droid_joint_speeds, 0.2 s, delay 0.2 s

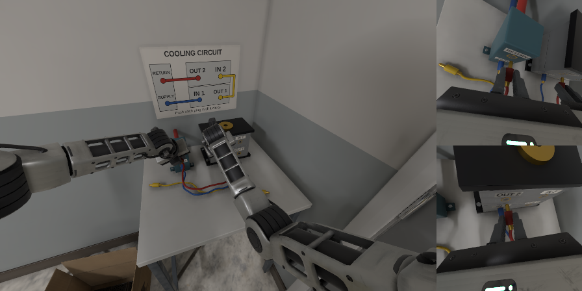R joints 41 -9 -7 69 153 78 -2, 647 -183 118, 57 -31 -76, 5 -91 41, 16. L joints 84 10 -106 64 -117 44 79, 641 0 120, 58 -21 -79, 5 -95 30, 16. Torso joints 472. Base. Head -15 36. Camera 125 -23 541, 78 -21 -59, -26 -97 0

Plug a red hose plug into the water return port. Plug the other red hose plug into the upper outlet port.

[0.06, 0.01, 0.03, -0.06, 0.06, 0.00, -0.07, 1.00, -0.01, -0.02, 0.01, -0.08, 0.04, -0.02, -0.07, 1.00, 0.000, 0.000, 0.000, 0.00, 0.00, 0.00]
